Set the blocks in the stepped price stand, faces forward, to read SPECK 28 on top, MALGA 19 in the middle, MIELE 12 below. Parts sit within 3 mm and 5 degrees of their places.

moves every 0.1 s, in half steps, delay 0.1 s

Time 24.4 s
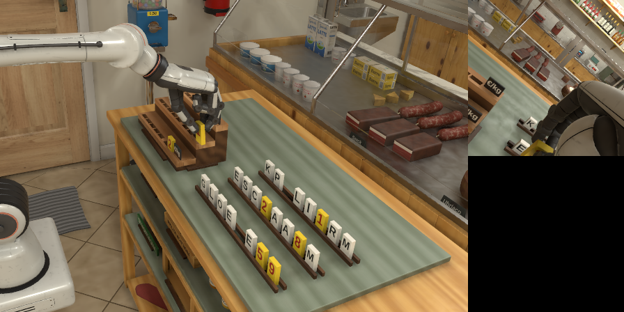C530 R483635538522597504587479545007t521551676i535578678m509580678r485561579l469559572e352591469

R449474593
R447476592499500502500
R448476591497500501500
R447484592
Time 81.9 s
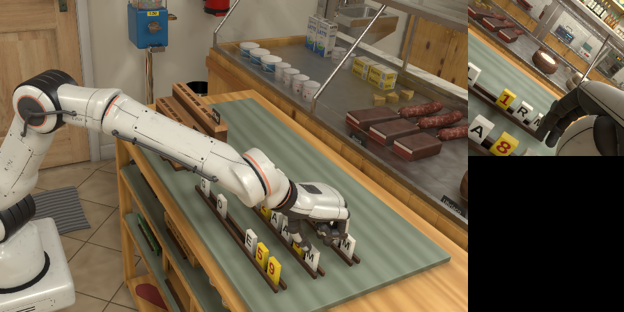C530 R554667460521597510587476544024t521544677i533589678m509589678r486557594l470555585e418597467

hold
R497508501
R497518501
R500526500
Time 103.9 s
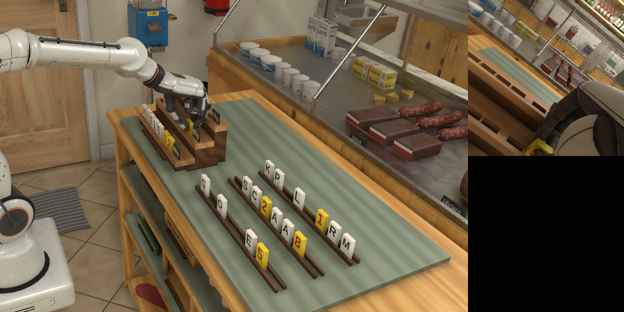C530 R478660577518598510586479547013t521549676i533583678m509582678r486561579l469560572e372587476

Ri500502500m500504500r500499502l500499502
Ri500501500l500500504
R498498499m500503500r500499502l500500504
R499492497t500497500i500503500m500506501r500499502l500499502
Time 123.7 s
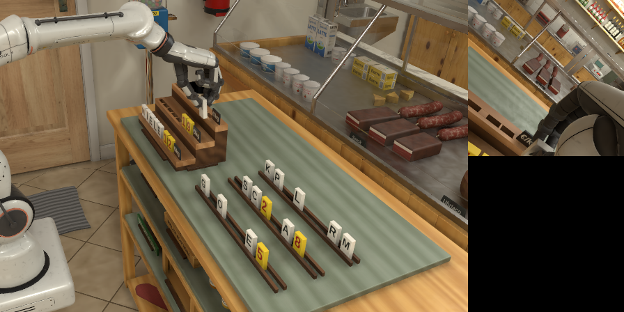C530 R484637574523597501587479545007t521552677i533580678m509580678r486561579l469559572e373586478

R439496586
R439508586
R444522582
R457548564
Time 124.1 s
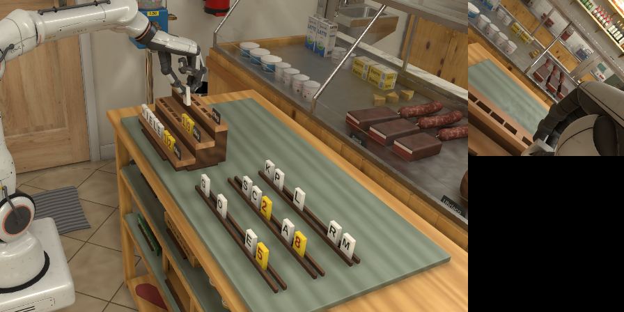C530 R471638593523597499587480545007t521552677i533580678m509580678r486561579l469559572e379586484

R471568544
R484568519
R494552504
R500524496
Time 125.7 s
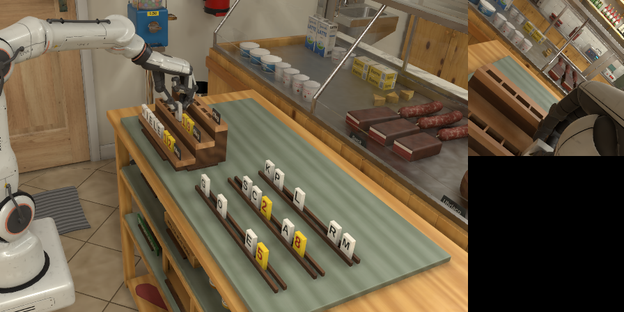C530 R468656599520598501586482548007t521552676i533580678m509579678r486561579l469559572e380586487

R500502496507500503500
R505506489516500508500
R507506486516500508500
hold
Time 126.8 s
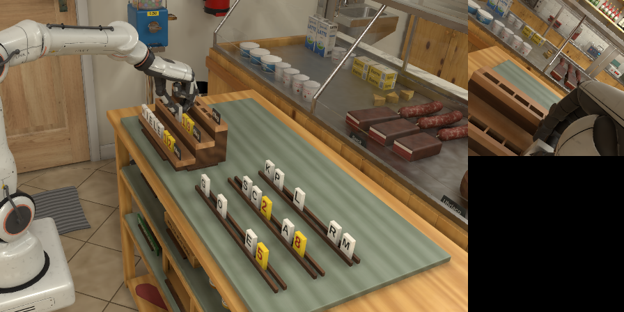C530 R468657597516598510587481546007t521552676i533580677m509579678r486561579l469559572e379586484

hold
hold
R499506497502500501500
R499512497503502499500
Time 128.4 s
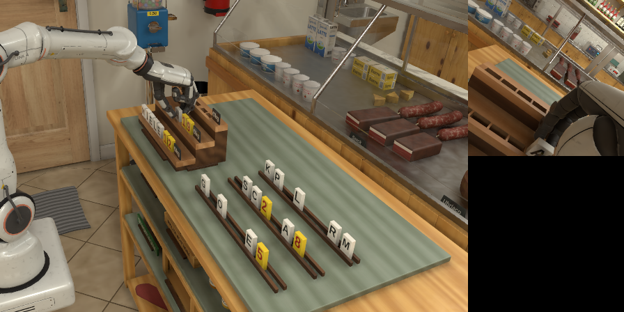C530 R468660597516598511587480545016t521547676i533585678m509584677r486560582l469556576e378586484

Rm500504501r500499503
R499494497t500497500i500503500m500507501r500498504l501500502
R500476496m500508501r500497505l500500502
R502458490m500508501r500497505l500500502
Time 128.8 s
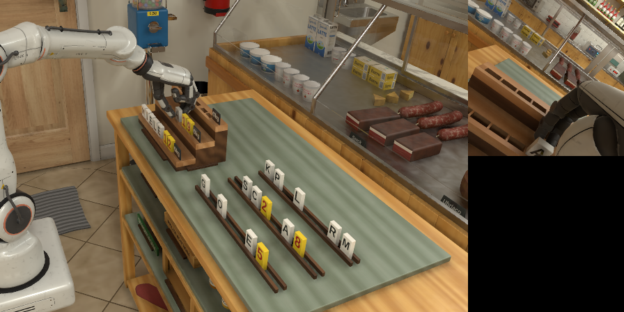C530 R468658597517598511587480545022t521545676i533588678m509589677r486557587l469556578e378586483

R513452464m500504501r500500503l500500502
R523458433m500498500r500500503l501500502
R531474411501500498500l501500502
R535490404m500497500r500500503l500500502
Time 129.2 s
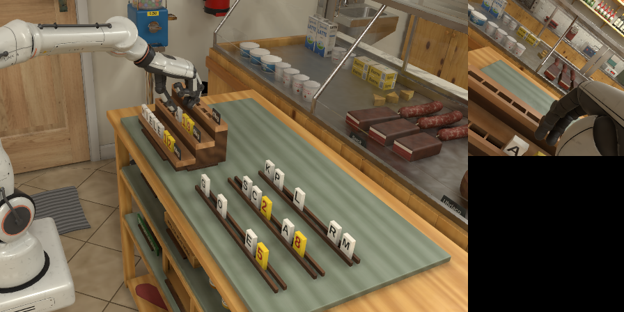C530 R472650585517598511587480545024t521544676i534589678m509591678r486556591l470556581e373586476

R535500399499502497500l500500503
R534504401r500501502
R535506399499502497500
R536506400l501499501
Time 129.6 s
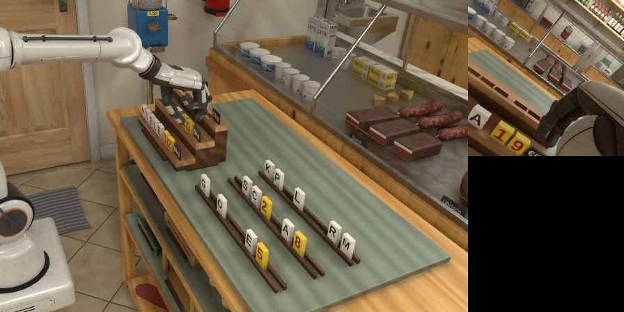C530 R480651561519598512587478545023t521544676i534589678m509589678r486557594l469556584e363588470

R536506402499502497500
R536508402
R533512403
R533520403497502496500
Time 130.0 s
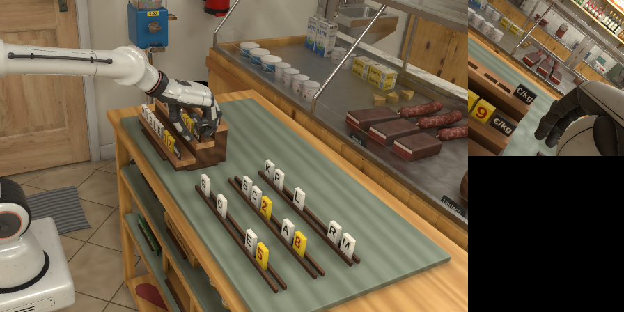C530 R488653540520597512587477544023t521544676i534589678m509589678r486557594l470555584e355590471

R530536413
R524552430
R516558457
R508550479
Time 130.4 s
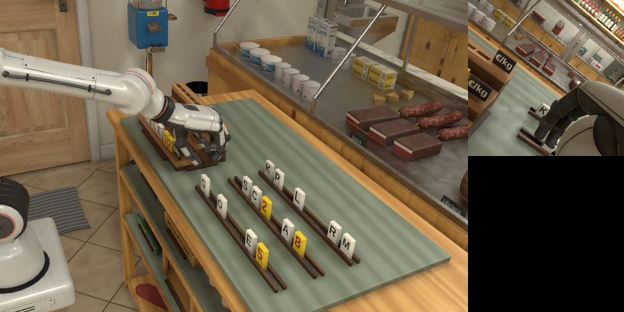C530 R492663527521597511587476544023t521544676i534589678m509589678r486557594l470555584e354589476

R502528492
R499510497
hold
hold
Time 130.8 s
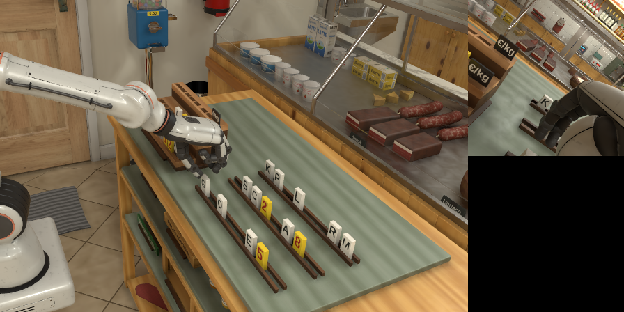C530 R492667526521597511587476544023t521544676i534589678m509589678r486557594l470555584e355589476

hold
hold
R501498503
hold
R500500500
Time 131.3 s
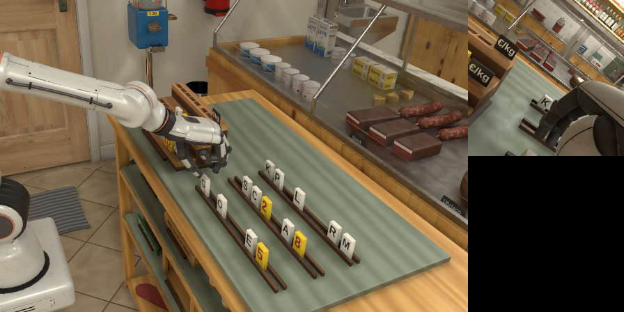C530 R492666527521597510587476544023t521544676i534589678m509589678r486557594l470555584e355589476

hold
hold
R498510499
R499522497
R499530497
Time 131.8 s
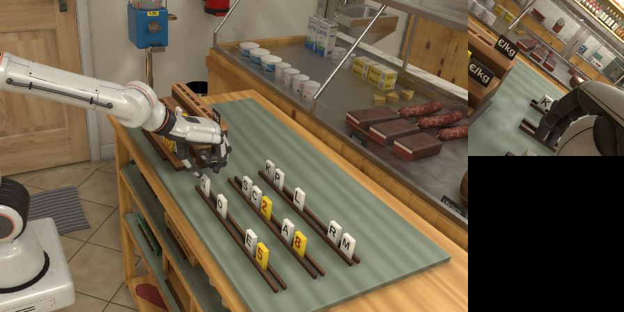C530 R492668527521597510587476544023t521544676i534589678m509589678r486557594l470555584e356589476

R498528499t500502500i500499500m500497500
R498524499503498499500t500504500i500497500m500495500
R498516499m500495500
R501508498500500500500t500504500i500496500m500495499
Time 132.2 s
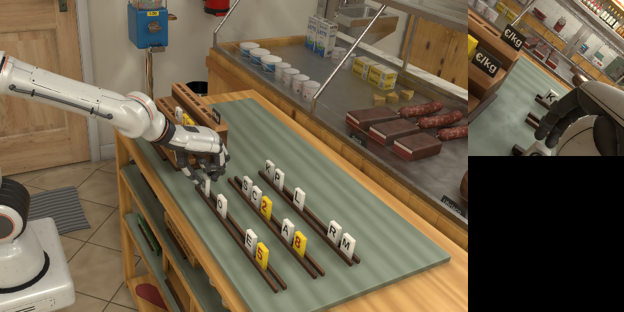C530 R492674526522597512586476544018t521547676i534587678m509586678r486557594l470555584e357589477

Rt500504500i500496500m500495499
Rt500504500m500495500
Rt500504500i500496500m500496500
Rt500499500i500496500m500501500
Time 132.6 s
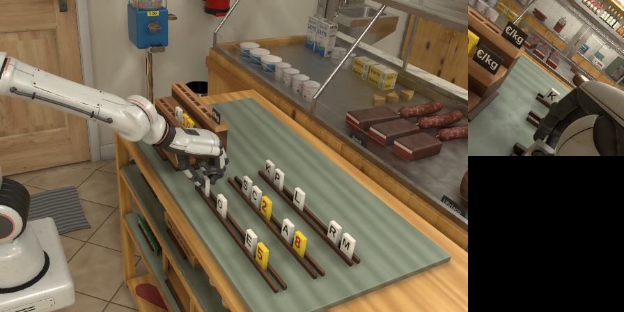C530 R492674526521597511586476544010t521550677i534582678m509581678r486557594l470555584e357589477

Rt500502499i500501500m500499499
Rt501509497i499499499m500495498r499501498l500501499
R500496500t502517495i499496498m500492497r500500496l501500496
R500478500t502519494i498492497m499491496r500500496l501501496
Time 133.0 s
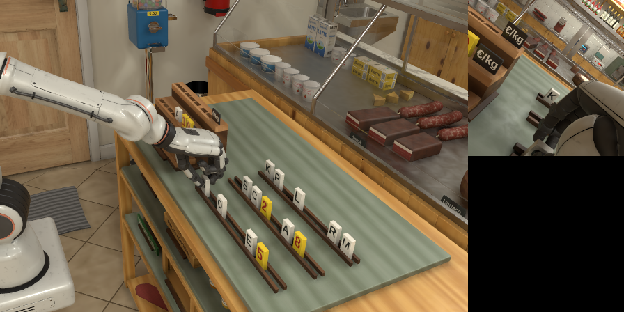C530 R492674526521597511586476544008t521552676i533582678m509580678r486557592l470556583e357589477

R500456500m499491496r500500496l501501496
R497430505r500500496l501501496
R492412516r500500496
R489406532r500501496l500501497
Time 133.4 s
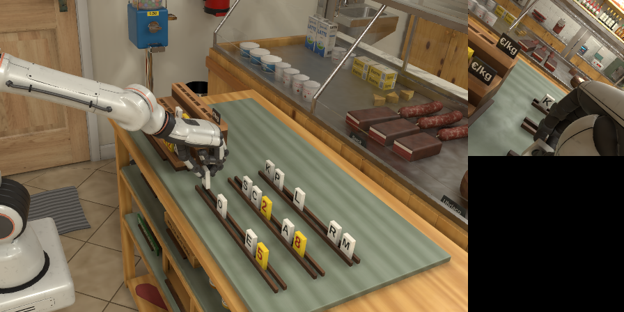C530 R492663527522597511586476544007t522552676i533582677m509580678r486557587l470557578e353590475

R483408550r500501496l500500497
R475424566497500501500r499501496l500501497
R470434581496500500500
R469446589t501518494r499502498l500501498
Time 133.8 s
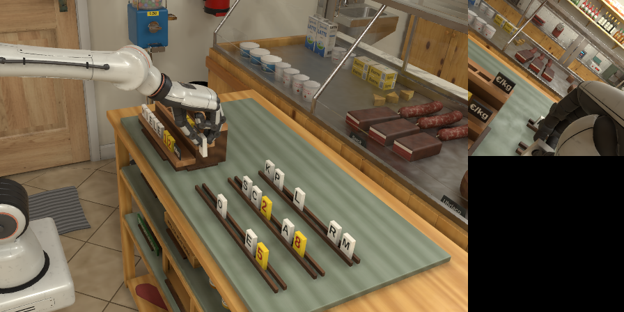C530 R487645539522597510587476544007t522552676i533581677m509579677r486558582l470558574e355590470

R467454593498498499500
R466456595496498498500r500502498l500501498
R464456594
R465456592497500501500r500502499
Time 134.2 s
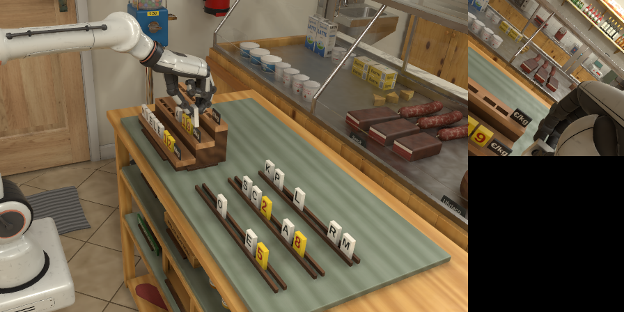C530 R479633562522597506586477545007t521552676i533582677m509580678r486560580l469559572e363588469

R467456593497498501500
R467456593497498501500
R465456592497498501500
R465460592497498501500
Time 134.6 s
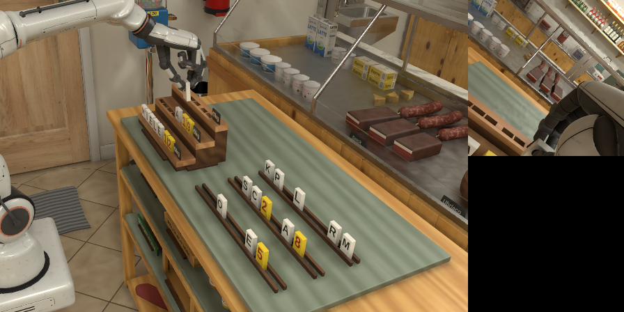C530 R473625580522597503586479546007t521552676i533582677m509580678r486561580l469559572e374586477

R464470594
R467506588498500499500
R473544576496500498500
R481578553
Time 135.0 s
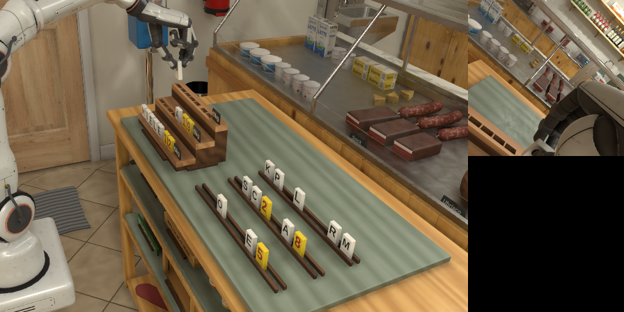C530 R465624602523597500586480546007t521552676i533582677m509580678r486561580l469559572e381587490

R487596532
R492600512502498501500
R496596505
R498576499
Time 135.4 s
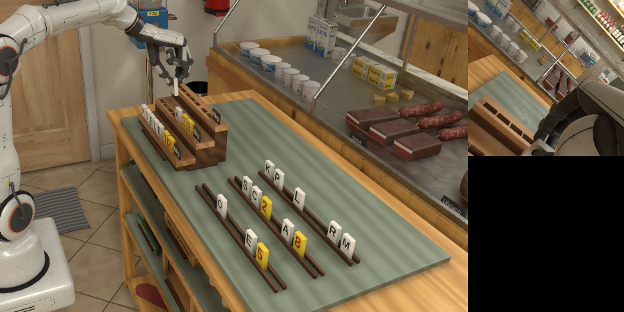C530 R463646607522597500586480547007t521552676i533582677m509580678r486561580l469559572e382587492

R499552497t500517494
R500526496
hold
hold
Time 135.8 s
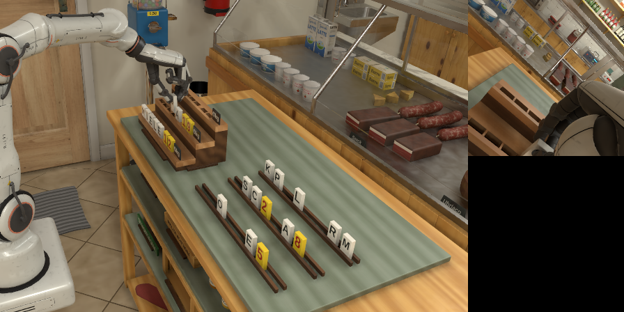C530 R463653607522597500586480547007t521552676i533581677m509580678r486561580l469559572e382587493

hold
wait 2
R500498496
R501498494
hold
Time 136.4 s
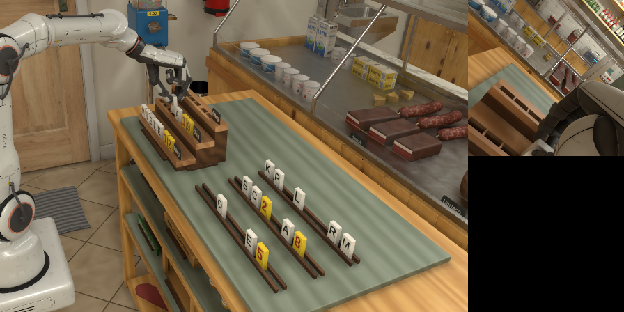C530 R463653607522597500586480547007t521552676i533581677m509580678r486561580l469559572e382587492

hold
hold
R502500496497494501500
R502504496496488503500
R502504496
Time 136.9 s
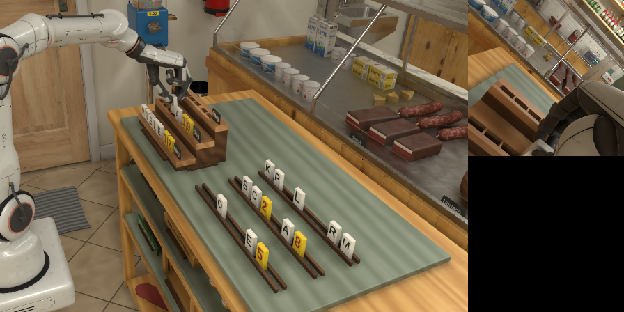C530 R463653607522598500585481550007t521552676i533581677m509580678r486561580l469559572e382587492

R500504496
R499506497
R501506498
R500504500502500501500
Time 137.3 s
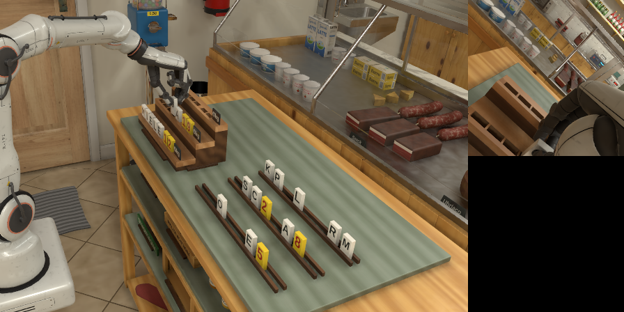C530 R463655607521598500584482552007t521552676i533581677m509580678r486561580l469559572e382587492

R498502499504500502500
R502504492511500505500
R507506486516500508500
R506504487513500506500
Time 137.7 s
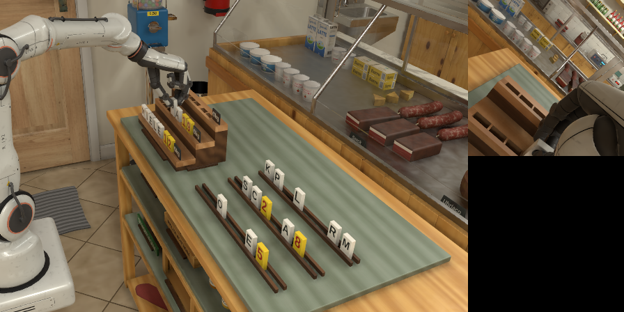C530 R464657606518598507584481551007t521552676i533581677m509580678r486561580l469559572e381587489

R501500494505500503500
hold
hold
R499504497
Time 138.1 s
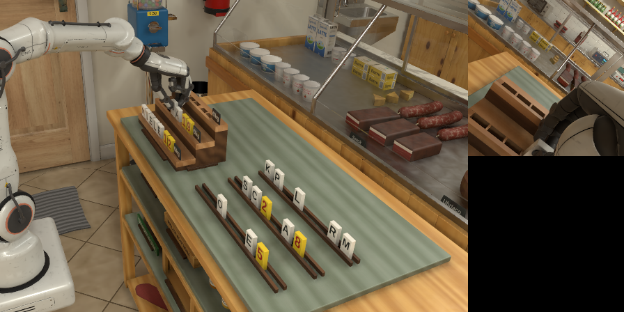C530 R464657606517598509584481550007t521552676i533581677m509580678r486561580l469559572e380586488

R499512497
R499512497
R499508497t499513496i500495498m500493497
Rt500504499i500498500m500498499
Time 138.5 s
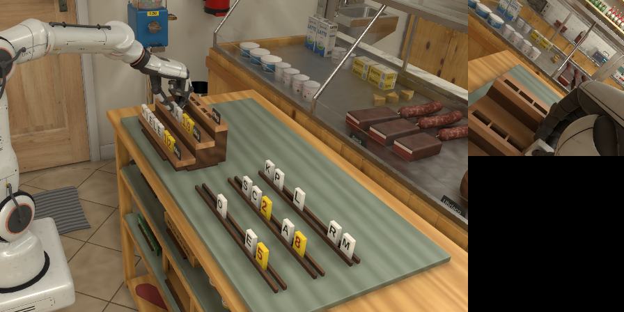C530 R464660605517598509584481550007t521552676i533581677m509580678r486561580l469559572e381587488

Rt500499500i500501500m500501500
Rt500499500i499501500m500501500
R499500497t500499500i500502500m500502500
Rt500498500i500503500m500502500
R499498497t500497500i500503500m500503500
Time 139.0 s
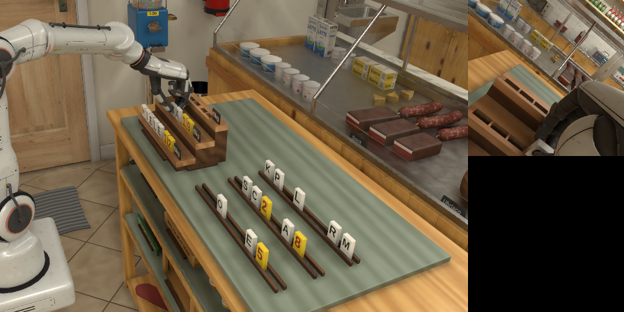C530 R464660605517598509584481550012t521550676i533584678m509582678r486561580l469559572e381587488

Rm500503500r500499501l500499501
Ri500499500m500503500r500498503l501498503
Ri500499500m500503500r500498503
Rm500504500r500499503
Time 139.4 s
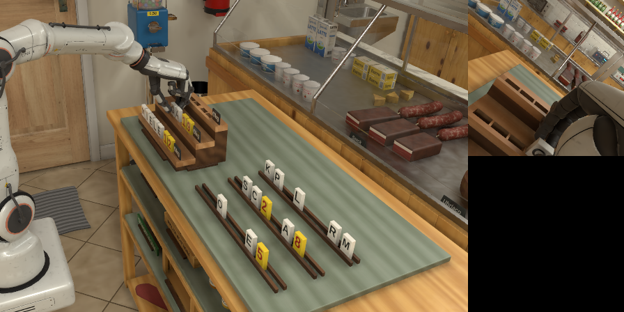C530 R463660605517598509584481550016t521547676i533585677m509584677r486559582l469557574e380586488

R499498497m500504501r500500502l500500502
R499492497t500497500i500502500m500507501r500500502
R499474497i501503500m500507501r500500504l501498503
R503452493i501503500m500507501r499501505l501497504
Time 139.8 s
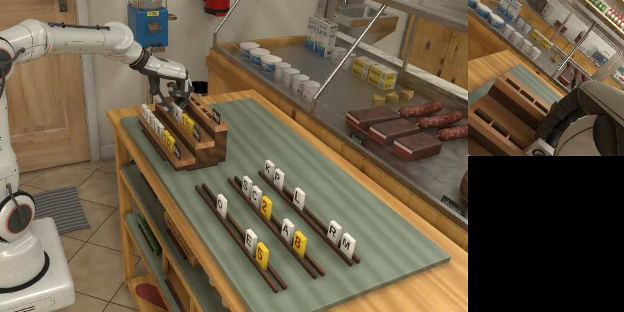C530 R463659605517598509584481550019t521546676i533586677m509587677r486559585l469557576e380586488

R514430476m500502501r499501505l501498504
R526422455501502498500t501499500m500498500r500500503
R541434431i500501501r500500502l501500503
R550462413502502501500r500499502
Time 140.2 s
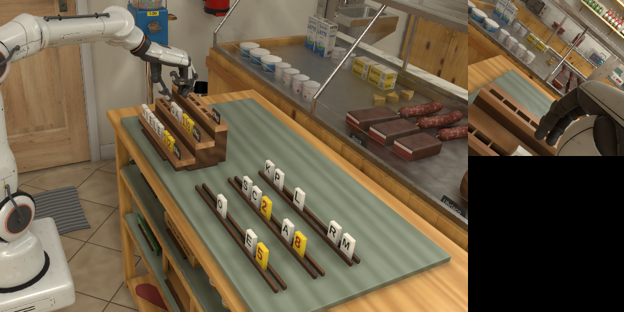C530 R469643596518598509585480549024t521544676i534589678m509590678r486559590l470554581e377586482

R556484405502502501500m500499500r500499502
R558494401501502498500l500501502
R559498399r500499502
R561500400499504497500
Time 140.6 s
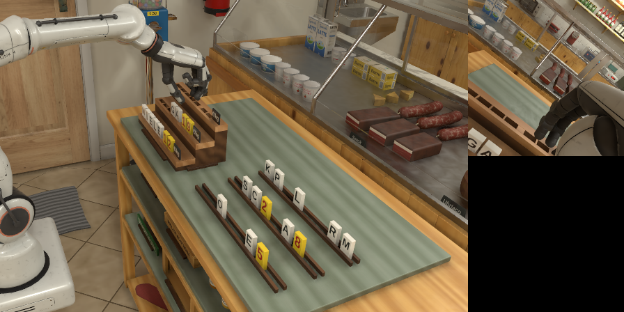C530 R479641578518598510585479549024t522544676i534589678m509589678r486558592l470555584e371587476

R562504406r500499501
R566508407
R568512413501502498500
R574516418501504498500
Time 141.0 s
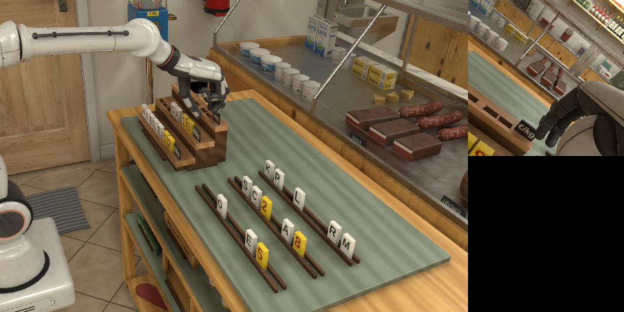C530 R493642558519598511585479548024t522544676i534589678m509589678r486557594l470555584e368587477

R579522422499504497500
R583528427
R586532435499502497500
R588534440
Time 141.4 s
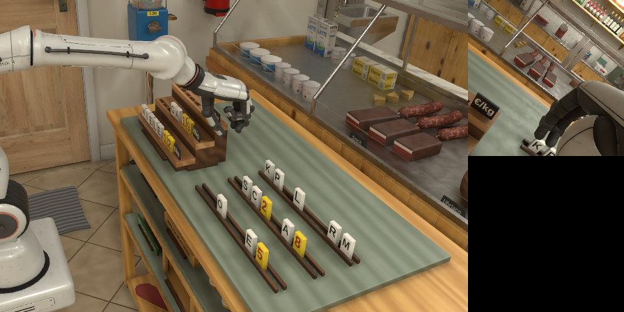C530 R513648540520597511586478546024t522544676i534589678m509589678r486557594l470555584e377586482

R588536444499504497500
R591538444
R589538447502502496500
R590538445
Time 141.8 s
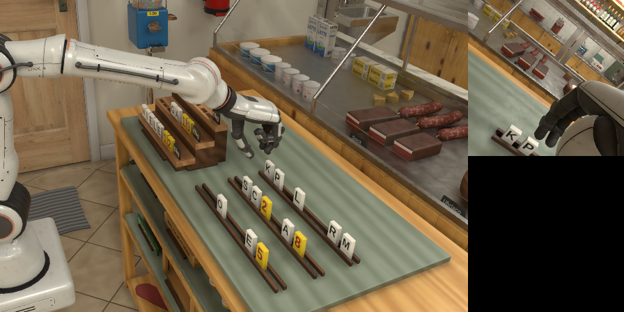C530 R533656528520597511587477545024t522544676i534589678m509589678r486557594l470555584e393588484

R589538447
R585538452499502497500
R567536461
R543528474
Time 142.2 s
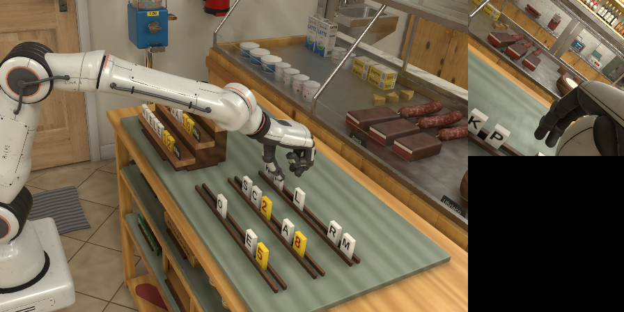C530 R549664517520597511587477544024t522544676i534589678m509589678r486557594l470555584e410593484

R521514488
hold
hold
R496498503
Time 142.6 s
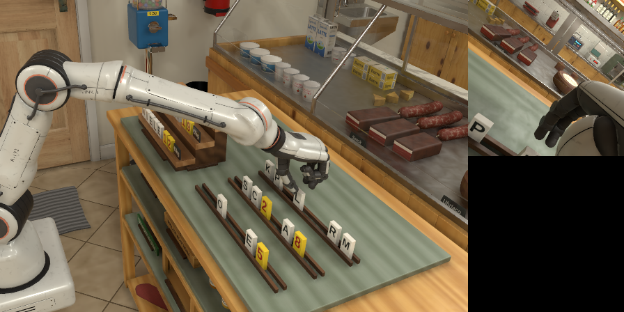C530 R554667515521597511587476544024t522544676i534589678m509589678r486557594l470555584e413594483

hold
hold
R496498503
R496498505
